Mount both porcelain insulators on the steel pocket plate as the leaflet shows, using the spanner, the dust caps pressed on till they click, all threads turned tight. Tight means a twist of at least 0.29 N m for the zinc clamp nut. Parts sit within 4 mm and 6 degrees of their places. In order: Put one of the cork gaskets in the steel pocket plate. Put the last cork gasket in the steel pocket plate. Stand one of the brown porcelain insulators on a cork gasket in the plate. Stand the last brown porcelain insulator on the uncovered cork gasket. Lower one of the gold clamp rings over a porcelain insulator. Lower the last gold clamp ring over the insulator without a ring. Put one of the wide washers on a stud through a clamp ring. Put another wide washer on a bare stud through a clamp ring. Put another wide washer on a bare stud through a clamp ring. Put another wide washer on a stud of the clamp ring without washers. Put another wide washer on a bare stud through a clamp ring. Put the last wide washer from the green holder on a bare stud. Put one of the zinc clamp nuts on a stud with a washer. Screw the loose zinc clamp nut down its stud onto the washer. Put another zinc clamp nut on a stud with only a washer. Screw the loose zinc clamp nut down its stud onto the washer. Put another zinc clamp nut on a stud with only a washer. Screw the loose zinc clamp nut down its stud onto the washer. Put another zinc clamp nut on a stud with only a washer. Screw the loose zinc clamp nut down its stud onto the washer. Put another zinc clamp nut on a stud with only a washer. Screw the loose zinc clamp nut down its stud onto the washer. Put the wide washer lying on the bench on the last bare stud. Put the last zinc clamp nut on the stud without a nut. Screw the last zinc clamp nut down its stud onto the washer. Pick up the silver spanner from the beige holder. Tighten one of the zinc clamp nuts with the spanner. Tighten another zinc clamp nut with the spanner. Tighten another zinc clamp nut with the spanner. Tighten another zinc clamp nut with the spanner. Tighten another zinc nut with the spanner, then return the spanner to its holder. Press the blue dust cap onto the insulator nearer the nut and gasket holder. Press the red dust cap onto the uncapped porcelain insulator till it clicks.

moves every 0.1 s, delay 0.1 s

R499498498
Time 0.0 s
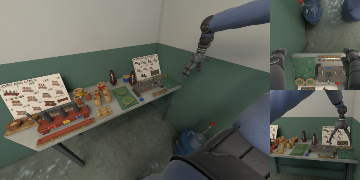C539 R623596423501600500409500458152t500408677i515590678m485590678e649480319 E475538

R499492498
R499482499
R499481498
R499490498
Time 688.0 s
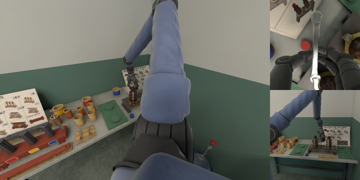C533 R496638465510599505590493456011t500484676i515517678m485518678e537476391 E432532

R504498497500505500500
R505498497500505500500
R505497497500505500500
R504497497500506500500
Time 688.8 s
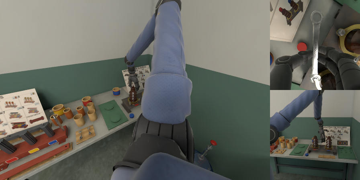C533 R499638463511599503581493442011t500484676i515517678m485518678e541477391 E432532

R504498496500506500500
R505498496500506500500
R505498496500506500500
R504497496500506500500
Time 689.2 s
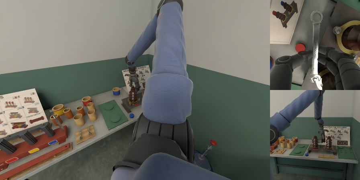C533 R501638462511599502575493434011t500484676i515517678m485518678e543477391 E432532

R504497496500505500500
R504498496500505500500
R504498496500506500500
R504498496500506500500
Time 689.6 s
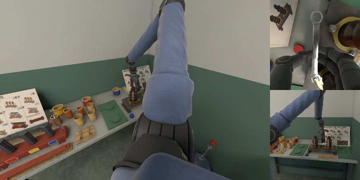C533 R503638461511599501570493429011t500484676i515517678m485518678e545478391 E432532

R504498496500505500500
R504497496500505500500
R504497495500506500500
R504498495500506500500
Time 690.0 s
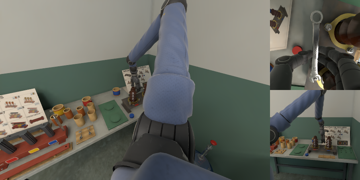C533 R504638460511599500564493423011t500484676i515517678m485518678e548478391 E432532

R504498496500505500500
R503498496500506500500
R503498495500506500500
R504498495500505500500
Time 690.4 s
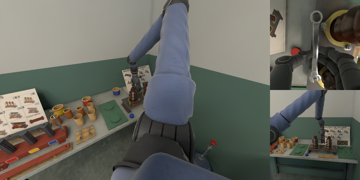C533 R505638458511599499557493418011t500484676i515517678m485518678e550479390 E432532

R503497496500504500500
hold
hold
hold
R500498501499499499500
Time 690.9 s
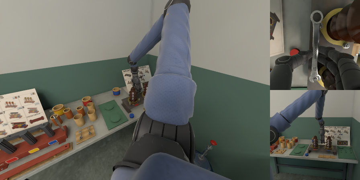C533 R506638457511599499554493416011t500484676i515517678m485518678e551479390 E432532

R500498503498498498500
R504497507498498498500
R508497510
R508496508
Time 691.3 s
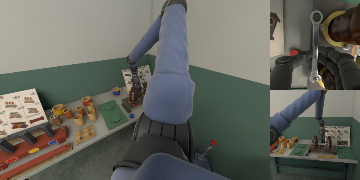C533 R507637460514599497556490417011t500484676i515517678m485518678e547479392 E432532

R506496505
R503497502
hold
hold
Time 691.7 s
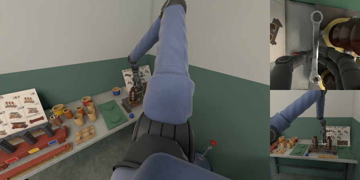C533 R509637462513599497555490417011t500484676i515517678m485518678e547480392 E432532

hold
R497491502501493502500
R491482506501485504500
R484473509501475507500
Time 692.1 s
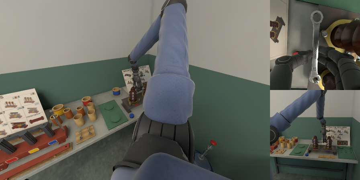C533 R506632465510600499569493428011t500484676i515517678m485518678e547477390 E432532

R476468511500466509500
R469472508499462507500e480487495
R462479504499460504500
R456489498499460502500
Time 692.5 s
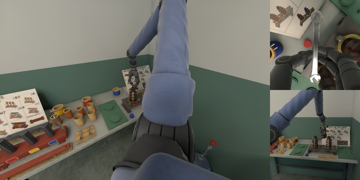C533 R493623468501600500596499471011t500484676i515517678m485518678e539469386 E432532

R452495494500460501500
R453500491500460501500e463502505
R455503488500460501500e472508509
R461511484501461499500e479513512
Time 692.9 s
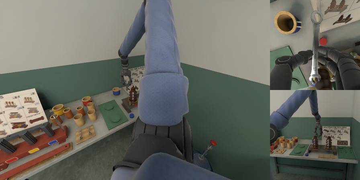C533 R472623465501600500594499533011t500484676i515517678m485518678e523468386 E432532

R468520480501460497500e481517515
R475529476502461496500e479517514
R481533475503463496500e483518514
R487526479503471497500e488516511
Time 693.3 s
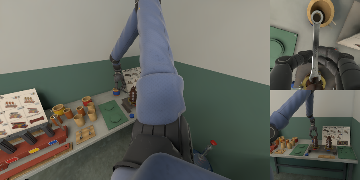C533 R460638455507600506554491583011t500484676i515517678m485518678e514473391 E432532

R493516485502481498500e489509506
R497506491501491499500
R500499497501498500500
R501498499
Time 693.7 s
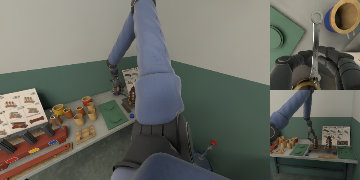C533 R458641452507599509543489589011t500484676i515517678m485518678e511474391 E432532

hold
hold
R503498498
R505497497
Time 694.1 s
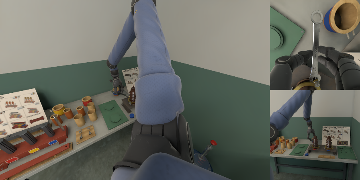C533 R459641452507599509544489589011t500484676i515517678m485518678e512474391 E432532

R506497497500499501500
R506498497
R506498497
R505498498
